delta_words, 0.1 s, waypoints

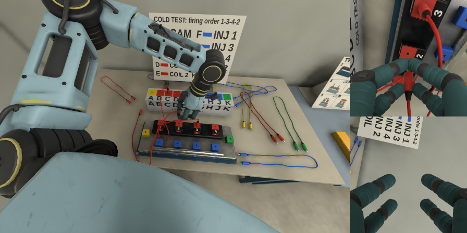R 453 154 226, -33 21 92, -15 -97 16, 30, tips 19 -23 131, 19 23 131, -19 23 131, -19 -23 131. L 35 404 262, -27 96 -5, 17 0 -99, 0, tips 19 5 130, 19 -6 131, -19 -12 130, -19 12 130. Base. Head 25 58. Camera 1391, 0 85 53, 100 0 0

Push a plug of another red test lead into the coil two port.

R right 0 tipaway 0 close 1t500500499i500500500m500500500r500500500 L left 1 down 1t500490495i500516491m500515493r500485493 B500500500
